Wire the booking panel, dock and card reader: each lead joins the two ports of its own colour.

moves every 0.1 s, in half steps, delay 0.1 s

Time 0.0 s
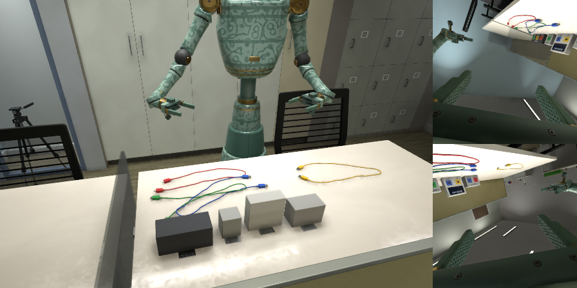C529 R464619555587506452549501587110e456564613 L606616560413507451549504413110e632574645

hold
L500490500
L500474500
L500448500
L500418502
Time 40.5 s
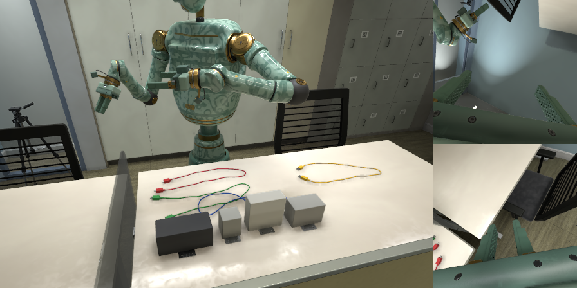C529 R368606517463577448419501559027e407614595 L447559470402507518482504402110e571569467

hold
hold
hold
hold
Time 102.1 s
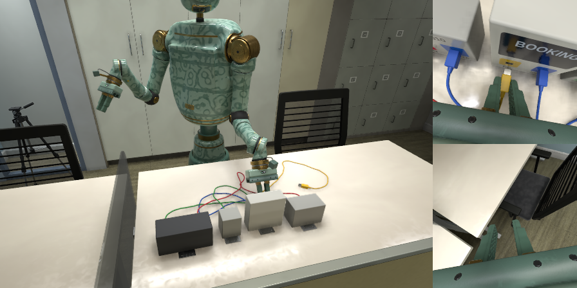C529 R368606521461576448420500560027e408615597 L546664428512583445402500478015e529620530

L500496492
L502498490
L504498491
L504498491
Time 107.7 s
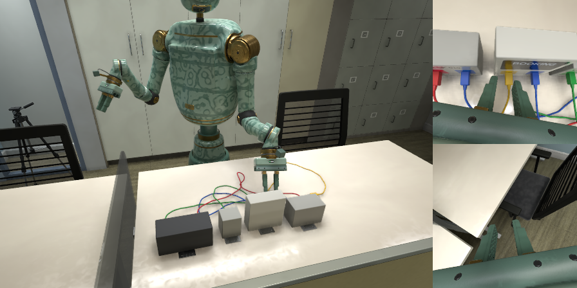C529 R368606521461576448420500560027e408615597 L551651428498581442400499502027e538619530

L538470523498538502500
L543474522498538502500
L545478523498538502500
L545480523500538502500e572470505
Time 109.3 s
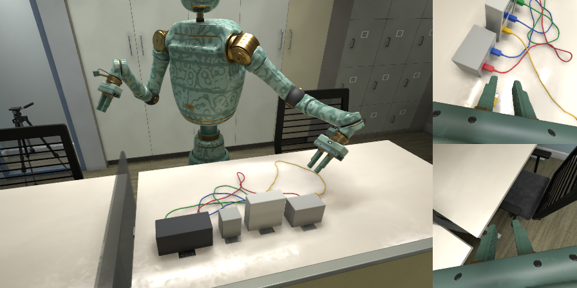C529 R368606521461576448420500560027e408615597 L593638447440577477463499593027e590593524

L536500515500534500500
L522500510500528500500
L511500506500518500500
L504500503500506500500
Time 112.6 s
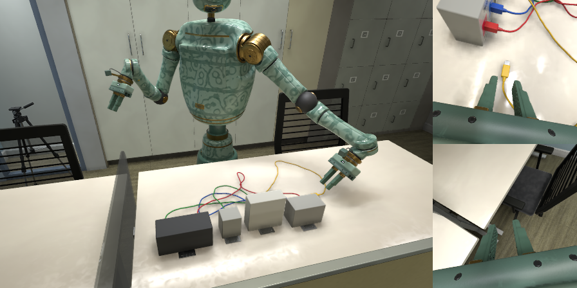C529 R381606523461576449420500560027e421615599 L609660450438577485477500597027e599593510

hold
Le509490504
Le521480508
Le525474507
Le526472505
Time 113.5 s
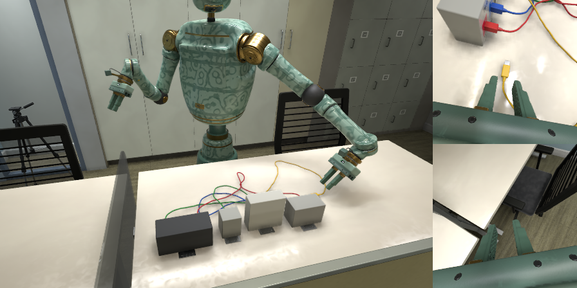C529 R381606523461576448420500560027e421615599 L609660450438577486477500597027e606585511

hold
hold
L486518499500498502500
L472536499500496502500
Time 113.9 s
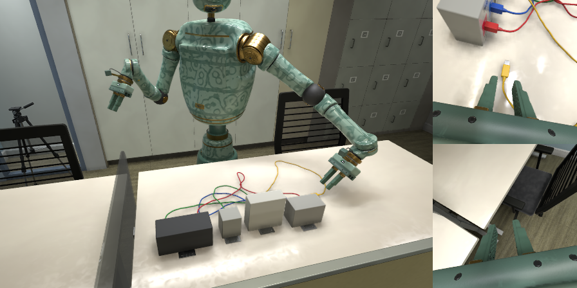C529 R381606523461576449420500560027e421615599 L609661450438577485477500597027e606585512

L468540496
L472534495
L481524494
L488516498
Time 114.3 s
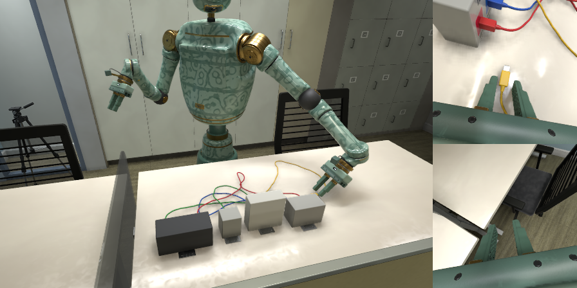C529 R381606523461576449420500560027e421615599 L603668450438577484475500597027e602590510

L494508499
hold
hold
L500498500500500500474
hold
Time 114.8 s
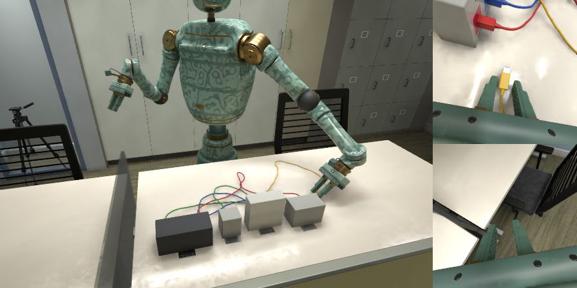C529 R381606523461576449420500560027e421615599 L601671449438577484475500597027e601591509

hold
hold
L500496500
L496486499
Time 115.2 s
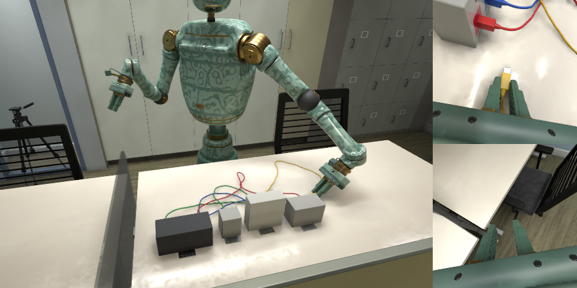C529 R381606523461576449420500560027e421615599 L601670449438577484475500597014e601591509

L486472497500498500500
L461456493500490500500
L433446486500482500500
L414450482500474500500
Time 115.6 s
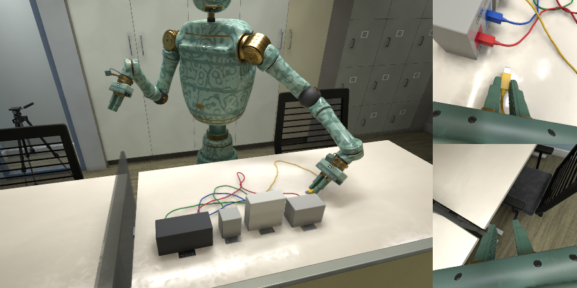C529 R381606523461576449420500560027e421615599 L595663448440578481470500595014e604589517

L406458481500472502500
L404466478497470504500
L405472476498470502500
L403476476500470502500
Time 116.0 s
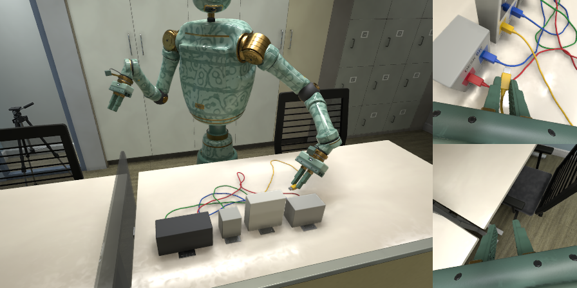C529 R381606523461576449420500560027e421615599 L577655444444577470453500588014e607588528

L402480478500472502500
L402484478500472500500
L402484478500470500500
L403486476500470502500e447558488
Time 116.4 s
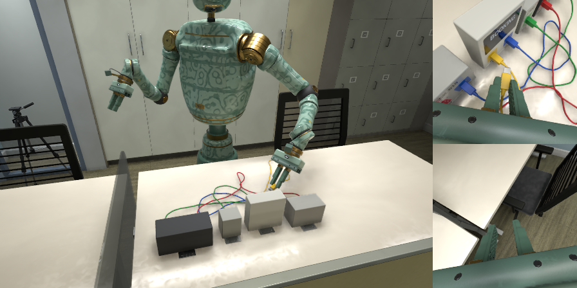C529 R381606523461576449420500560027e421615599 L553651438454577457432500574014e605590527

L405488476500470502500e426572491
L407492477500470500500e411574488
L407494475500470500500e397570485
L405494474500470500500
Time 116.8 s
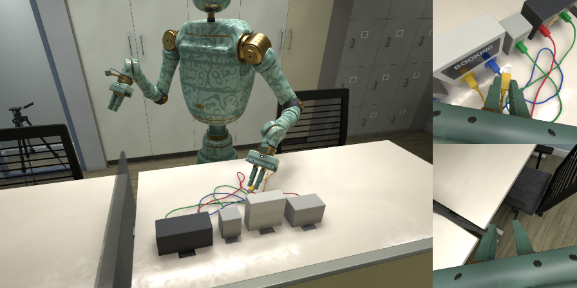C529 R381606523461576449420500560027e421615599 L531649432464577447417500556014e590604525

L407496477500470500500
L407500477500470500500
L407502475500470500500
L405504474500470500500
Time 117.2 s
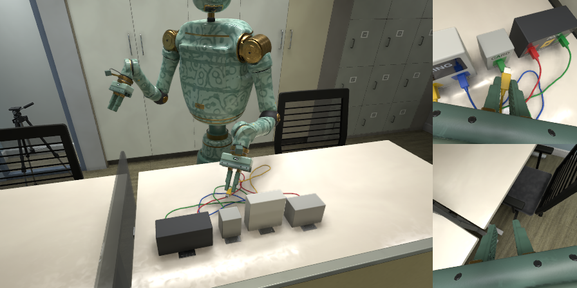C529 R381606523461576449420500560027e421615599 L510648427477577440407500536015e564616521

L405508474500470500500
L407512473500470500500
L410518471500470500500
L412526470500472500500
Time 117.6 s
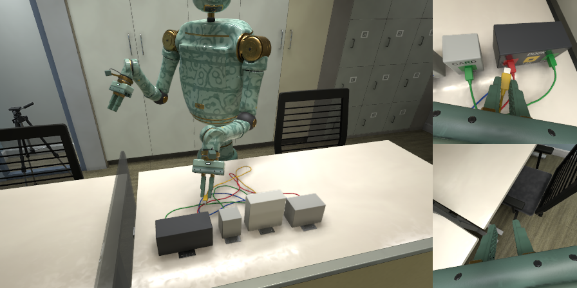C529 R381606523461576449420500560027e421615599 L489650420491577437401500513015e536618516

L418534469500472500500e413466452
L436542470500470500500e429460446
L456548472502470500500
L479540480502476500500
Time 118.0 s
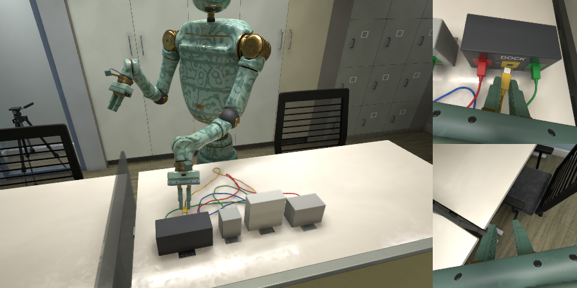C529 R381606523461576449420500560027e421615599 L472658413507577436400500490015e516610506

L498530489500480500500
L505518497500488502500
hold
hold
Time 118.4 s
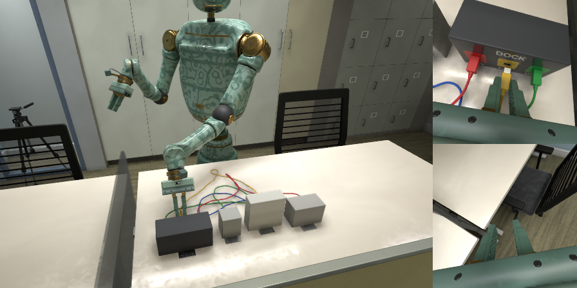C529 R381606523461576449420500560027e421615599 L470663411514577437402500478015e509604499

hold
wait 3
L502496500500498500500
L502496498
L501496494498498500500
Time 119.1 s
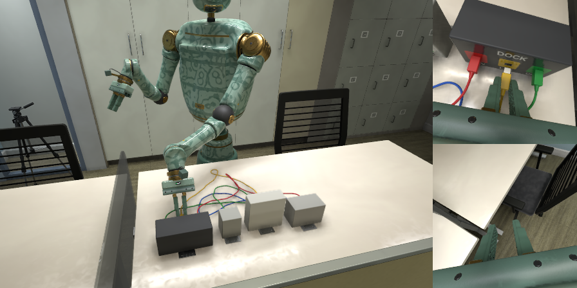C529 R381606523461576449420500560027e421615599 L471663411514577437403500478015e509604499

L504498491
L504500491
L504500491
L504500489
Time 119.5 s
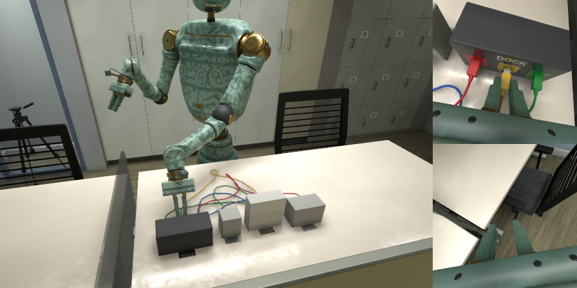C529 R381606523461576449420500560027e421615599 L471662409515576437403500477015e508603497

L504500487
L505500485500500500500
L505500485
L506500481
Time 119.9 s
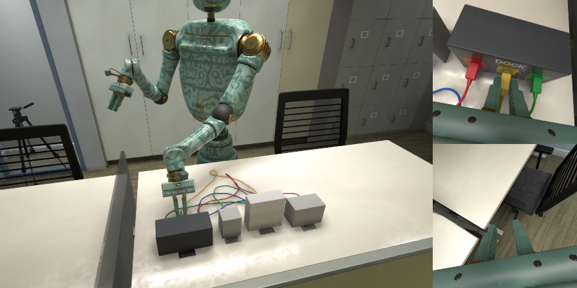C529 R381606523461576448420500560027e421615599 L471662408515577438403500477015e508602496

L506500479
L507500475
L507500471
L509500475
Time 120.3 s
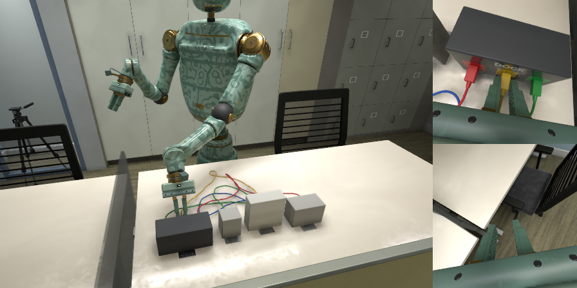C529 R381606523461576448420500560027e421615599 L472662406515577438403500477015e508600494

L510500469
L510500465
L501504494500500500500
L503502494498500500500
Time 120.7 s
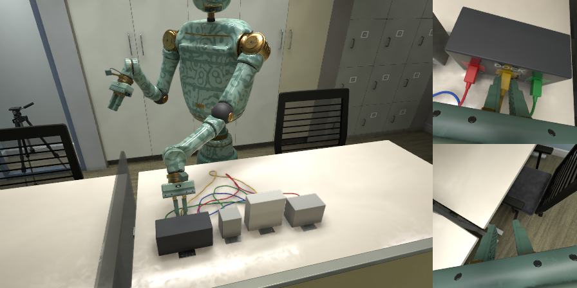C529 R381605524461576448420500560027e421615599 L472662406515578439403501477015e508600493

L503502494
hold
hold
hold
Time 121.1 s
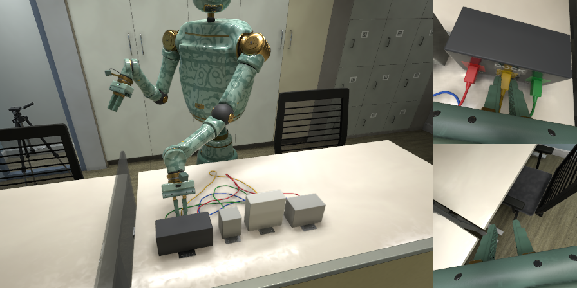C529 R381606523461576448420500560027e421615599 L472662406515577438403501477015e508601494

L503500496496500499500
L502500500
L503500496
L505498493
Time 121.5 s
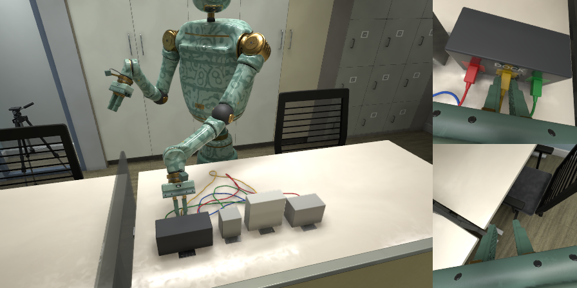C529 R381606523461576449420500560027e421615599 L472662406515577437403500477015e508601495

hold
hold
hold
L500500500500500500500
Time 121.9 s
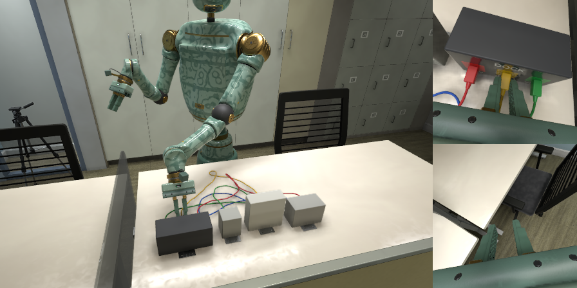C529 R380606523461576448420500560027e421615599 L472662406515577438403500478015e508601494

hold
hold
L502500498
L502500498500500500515
hold
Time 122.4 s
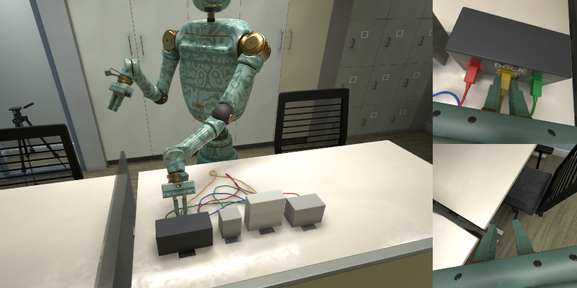C529 R381606523461576448420500560027e421615599 L472662406515577438403500478015e508601494

hold
hold
L500494502
L499482504498498500500
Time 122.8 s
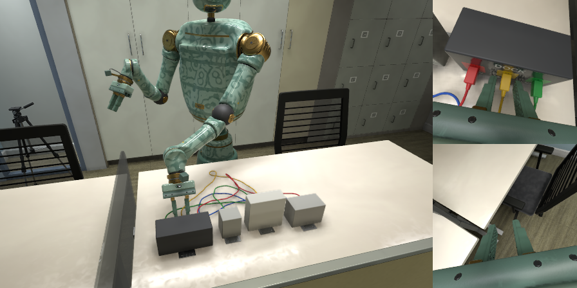C529 R381606523461576449420500560027e421615599 L472662406515577438403500477030e508601494

L498464512
L495440526500500500497
L496436532e499520540
L498462520e515512509
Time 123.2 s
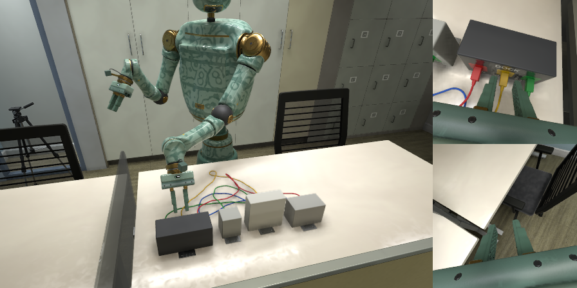C529 R381606523461576449420500560027e421615599 L471653410515577438403500477027e508604500

L499490504e528506481
Le532502469
L500500498e532500467
L498482510500500500540e526500482
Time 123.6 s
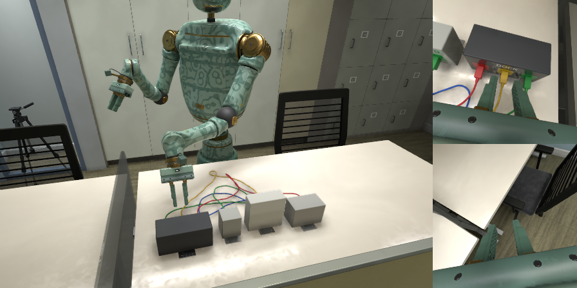C529 R381606523461576449420500560027e421615599 L471650411515576437403500477027e513606498

L495450528500500500540e508508512
L491426539500500500540
L492424541500500500510
L493436537
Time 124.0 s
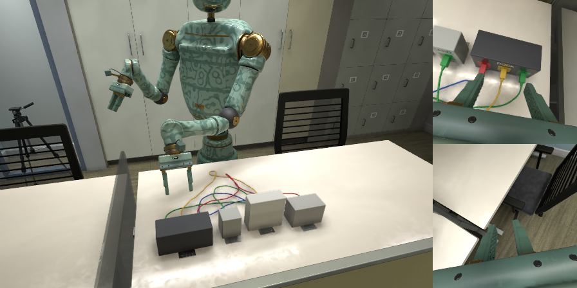C529 R381606523461576449420500560027e421615599 L469640416515576437403500477069e515607499

L495458526
L497476514
hold
L502498502
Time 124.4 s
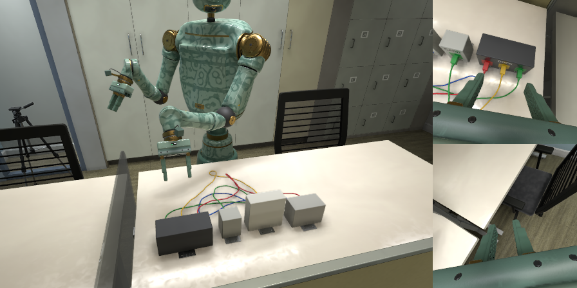C529 R381606523461576449420500560027e421615599 L468630422515576437403500477070e511608504

hold
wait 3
L498498500
hold
hold
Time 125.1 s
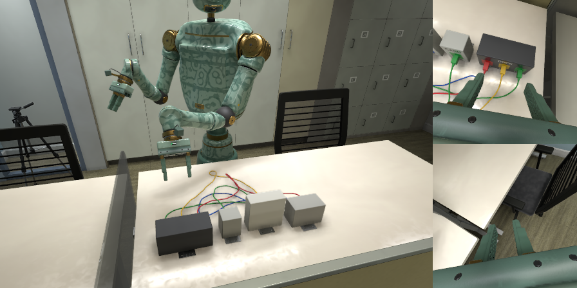C529 R381606523461576449420500560027e421615599 L468630422515576437403500477070e511608505

hold
hold
hold
hold
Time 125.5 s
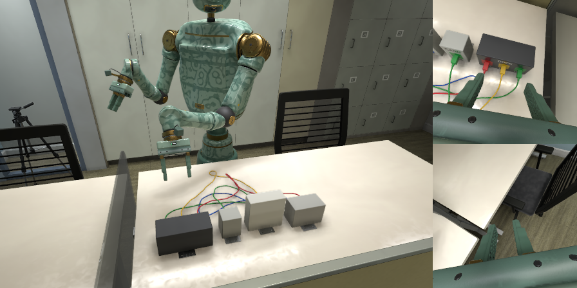C529 R381606523461576449420500560027e421615599 L468630422515576437403500477070e511607505

hold
hold
hold
hold
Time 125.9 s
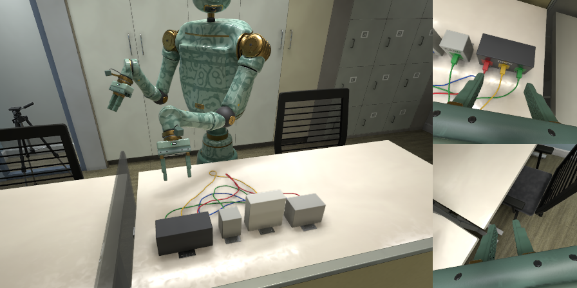C529 R381606523461576449420500560027e421615599 L468630423515576437403500477070e511608505

done
